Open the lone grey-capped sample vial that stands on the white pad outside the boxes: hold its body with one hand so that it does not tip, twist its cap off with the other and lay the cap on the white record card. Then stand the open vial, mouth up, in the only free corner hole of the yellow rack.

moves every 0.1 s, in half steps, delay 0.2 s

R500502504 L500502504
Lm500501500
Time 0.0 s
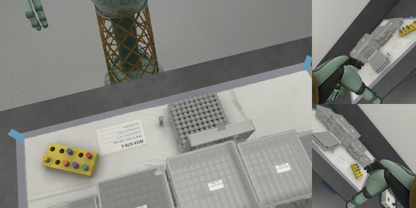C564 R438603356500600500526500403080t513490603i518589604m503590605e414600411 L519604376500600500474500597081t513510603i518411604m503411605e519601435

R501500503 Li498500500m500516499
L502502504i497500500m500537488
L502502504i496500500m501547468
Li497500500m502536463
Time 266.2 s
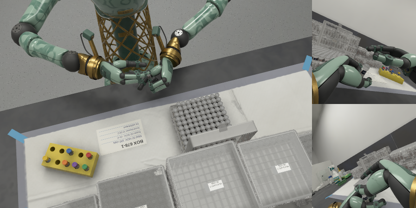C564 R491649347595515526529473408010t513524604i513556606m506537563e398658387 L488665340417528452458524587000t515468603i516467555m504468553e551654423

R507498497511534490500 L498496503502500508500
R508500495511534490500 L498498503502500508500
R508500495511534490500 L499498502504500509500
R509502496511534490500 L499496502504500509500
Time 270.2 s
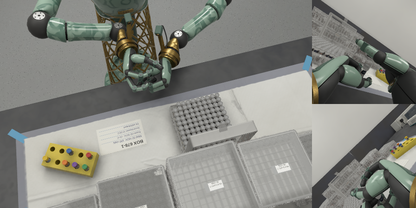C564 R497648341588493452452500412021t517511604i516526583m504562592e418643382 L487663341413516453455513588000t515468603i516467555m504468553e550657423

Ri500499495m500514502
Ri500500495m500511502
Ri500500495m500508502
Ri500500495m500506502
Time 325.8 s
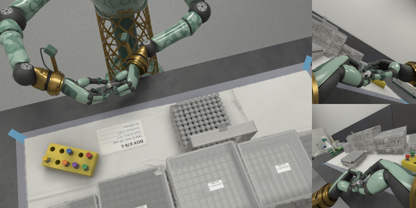C564 R465659339573546550551512415008t513524604i513554605m505537562e397642387 L464663337414512450455530584000t514463602i515465556m505466551e533664413

R501500505521514515500
R501500505
hold
R501500505500500500500
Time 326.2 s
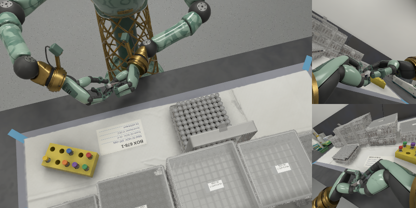C564 R465659339573547550538533414008t513524604i513554605m505537562e398637388 L464663337414512450455530584000t514463602i515465556m505466551e533665413

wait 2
Rt500504500i501495500
hold
Rt500504500i501495500
Rt500501500i500495500
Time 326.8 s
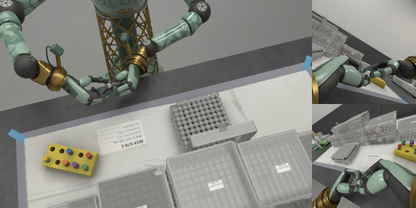C564 R465659340573547550537534414007t513525604i513553605m505537562e398637388 L464663337414512450455530584000t514463602i515465556m505466551e533664413

Rt500505498i500495498
Rt501512496i502488495m500500498
Rt502519493i503483492m500500497
hold
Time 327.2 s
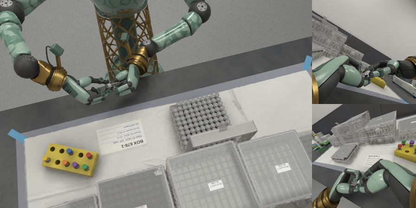C564 R465659340573547550537534414002t513528604i513549606m505537562e398637388 L464663337414512450455530584000t514464602i515465556m505466551e533664413

Ri503483493m500500497
hold
Rm500500497
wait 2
R501498505490494494500m500500498
R501498505480488486500
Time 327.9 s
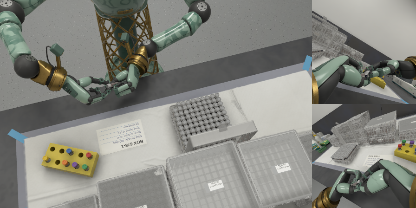C564 R465659340573547550537534414001t513529604i513548605m506537556e398637388 L464663337414512450455530584000t514464602i515465556m505466551e533664413

R502500504475484483500
R502500504474482482500m500500498
R500500504474482482500t501514495i502486494
R500500504474484485500t500509497i501491497m500501498
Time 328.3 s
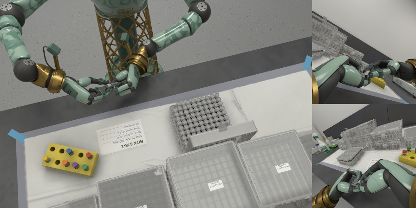C564 R465659340573547550548517414001t513529604i514548605m506537555e397640387 L464663337414512450455530584000t514464602i515465556m505466551e533664413

R501500505485492491500t499507498i501493498
R501500505495498497500t498508497i501492497
Rt498507498i501492497
hold
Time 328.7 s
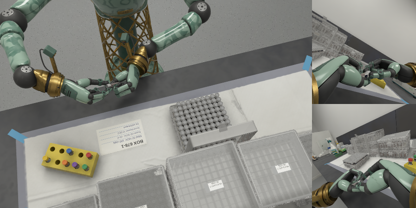C564 R465659340573547550556500417002t514529604i513548605m506538553e397644387 L464663336414512450455530584000t514464602i515465556m505466551e533665413

Rt498506498i501494498
Rt499502499i500498499
Rt500499500i500501500
Rt500498500i500502500
Rt500497500i500503500
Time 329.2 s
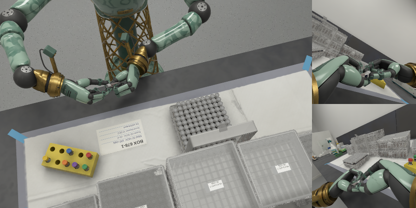C564 R465659340573547550557500418003t514527604i513549605m506538553e397644387 L464663336414512450455530584000t514464602i515465556m505466551e533665413

hold
Ri500503500m500500501
Rt499500500m500500502
R501500505502500501500m500499506
R501500505511506504500m500499504
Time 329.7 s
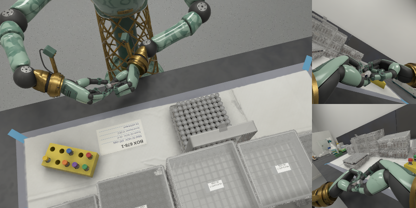C564 R465659340573547550557500418008t514524604i513552605m506538553e397644387 L464663337414512450455530584000t514464602i515465556m505466551e533664413

R501500505523512512500t499500500m500499506
R500500504529516517500
R501500505530518520500i499500500m500500504
R501500505527518521500
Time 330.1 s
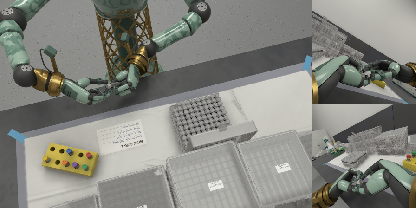C564 R465659340573545551553510416008t513525604i513554605m506537558e397643387 L464663336414512450455530584000t514464602i515465556m505466551e533664413

R502500504525516517500
R502500504514510511500
hold
hold
